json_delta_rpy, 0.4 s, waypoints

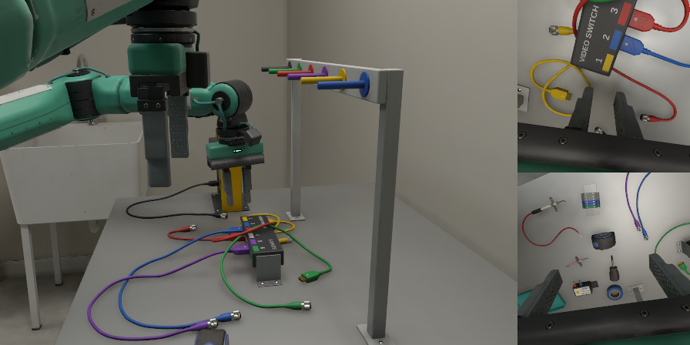R 546 37 281, 0 0 -100, 0 100 0, 110. L 599 472 90, 5 -1 -100, -96 -29 -5, 27. Camera 639 -449 400, 0 96 -27, 100 -1 -1

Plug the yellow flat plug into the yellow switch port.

{"right": {"position": {"x": -0.2, "y": 0.2, "z": 0.1}, "rotation": {"roll": 0.0, "pitch": -0.1, "yaw": 0.0}}, "left": {"position": {"x": 34.1, "y": 34.6, "z": -6.2}, "rotation": {"roll": -7.5, "pitch": -10.3, "yaw": 39.7}}}
